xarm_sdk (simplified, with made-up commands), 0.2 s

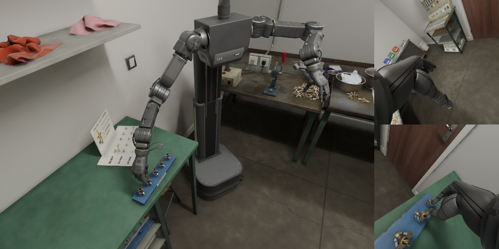R 426 -644 101, 0 0 -100, 76 -65 0, 7, tips 13 26 104, 13 55 106, 5 36 63, -9 34 56, -18 33 50. L 523 223 315, 0 0 -100, -100 0 0, 81, tips 13 10 103, 18 -89 104, 3 -90 105, -11 -90 102, -24 -88 86. Base. Camera 1047 -675 880, -71 30 -64, 44 90 -6
right.set_servo_cartesian([425.9, -644.4, 100.9, -179.8, 0.0, 49.6])
right.set_gripper_position(75)
right.move_thumb(12.7, 25.8, 103.7)
right.move_index(12.6, 54.9, 105.9)
right.move_middle(4.8, 36.1, 62.6)
right.move_ring(-8.5, 33.5, 55.5)
right.move_little(-18.0, 32.7, 50.0)
left.set_servo_cartesian([523.3, 223.1, 315.0, 179.9, -0.2, -90.0])
left.set_gripper_position(850)
left.move_thumb(12.6, 10.3, 103.3)
left.move_index(17.7, -89.0, 104.3)
left.move_middle(3.3, -89.5, 105.3)
left.move_ring(-10.5, -90.1, 102.1)
left.move_little(-23.7, -87.9, 85.7)
base.move(0.0, 0.0, 0.0)

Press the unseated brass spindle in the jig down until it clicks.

right.set_servo_cartesian([425.4, -645.0, 107.9, -179.8, 0.2, 49.6])
right.set_gripper_position(153)
right.move_thumb(10.4, 18.0, 105.9)
right.move_index(12.5, 54.9, 105.9)
right.move_middle(4.7, 36.1, 62.8)
right.move_ring(-8.6, 33.5, 55.1)
right.move_little(-17.8, 32.6, 49.7)
left.set_servo_cartesian([524.1, 220.5, 315.6, 179.9, -0.1, -90.0])
base.move(0.1, 0.0, 0.0)
